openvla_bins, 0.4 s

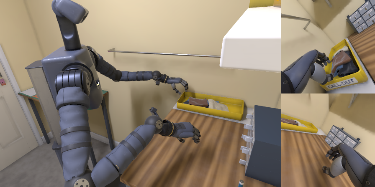R 215 205 764, 38 71 60, 90 -43 -6, 32, tips 15 24 124, 21 71 125, 4 71 125, -13 70 121, -27 73 109. L 302 -15 1199, 58 78 25, -77 41 49, 35, tips 15 -22 124, 21 -72 125, 4 -72 125, -13 -73 121, -27 -75 109. Base. Camera 768, -8 -89 -44

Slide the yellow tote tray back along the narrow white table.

128 128 128 128 128 128 85 128 128 128 128 128 128 128 128 128 128 128 128 128 128 128 121 137 137 129 123 135 100 128 128 128 128 127 128 128 127 128 128 127 128 128 127 128 128 128 128
